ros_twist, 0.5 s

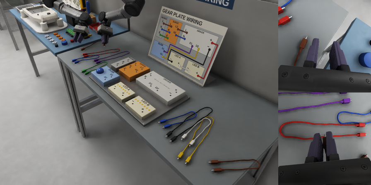R 149 -137 65, -45 -55 -70, -89 20 41, 11. L 18 24 59, -71 -35 -61, -44 90 0, 26. Base. Camera -532 -1385 714, 48 62 -62, 78 -62 -1

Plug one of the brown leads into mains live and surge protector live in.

right_twist: {linear: {x: 0.000, y: 0.000, z: 0.000}, angular: {x: 0.00, y: 0.00, z: 0.00}}
right_gripper: {position: 0.000}
left_twist: {linear: {x: 0.028, y: -0.090, z: -0.029}, angular: {x: -0.13, y: 0.31, z: -0.15}}
left_gripper: {position: 0.026}
cmd_vel: {linear: {x: 0.000, y: 0.000}, angular: {z: 0.000}}
